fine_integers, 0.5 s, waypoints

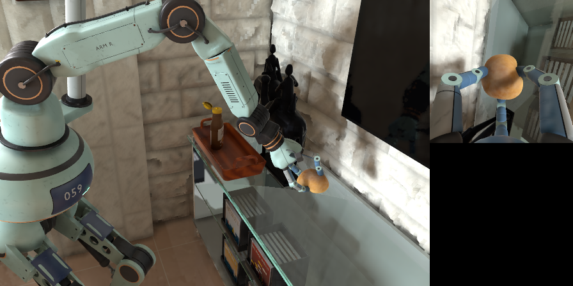R 575 370 653, 66 21 -72, -68 -22 -70, 55, tips 0 -35 147, 31 18 147, -31 18 147. Camera 705 -599 1272, -36 80 -47, 91 41 0
57514,37045,65266,-19872,14448,-5938,5455,0,-3525,14670,3060,1756,14697,-3058,1762,14658

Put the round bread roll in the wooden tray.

46381,38387,68256,-21001,13113,-5188,5113,0,-3362,14634,2827,1613,14631,-2826,1666,14591
